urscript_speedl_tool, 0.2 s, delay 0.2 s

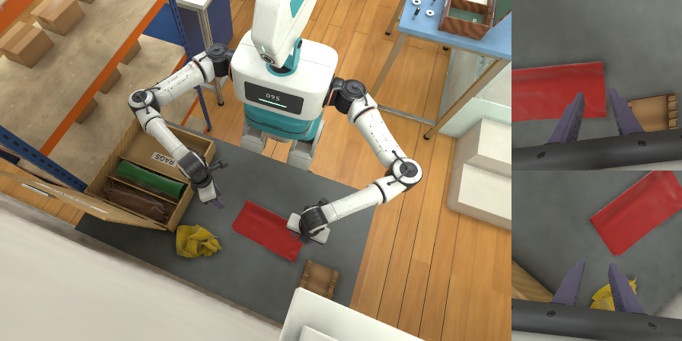R -153 1041 347, 19 98 -8, 28 -13 -95, 42. L 144 1097 222, -2 100 1, 91 2 -42, 44. Base. Camera 1983, -2 91 41, 100 2 0

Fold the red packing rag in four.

speedl(in_tool([0.000, 0.000, 0.000, 0.00, 0.00, 0.00]), a=5) # right
rq_move(172) # right
speedl(in_tool([-0.020, 0.020, 0.095, 0.09, 0.01, 0.11]), a=5) # left
rq_move(163) # left
set_base([0.000, 0.000, 0.00])
